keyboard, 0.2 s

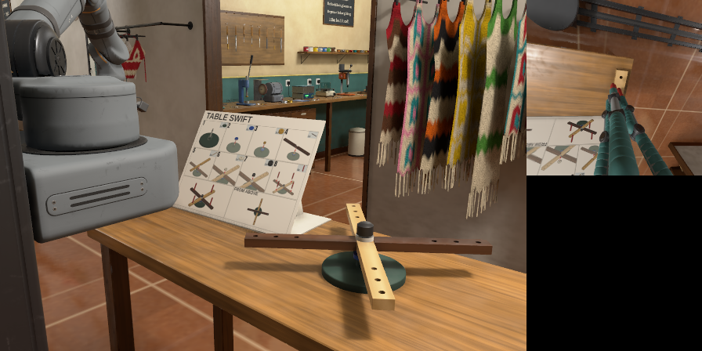R -366 265 1125, 0 100 1, -99 0 -13, 14. Base. Camera 400, 0 24 97, 100 1 0

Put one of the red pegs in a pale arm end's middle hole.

> d43 r6 s17 e3 x14
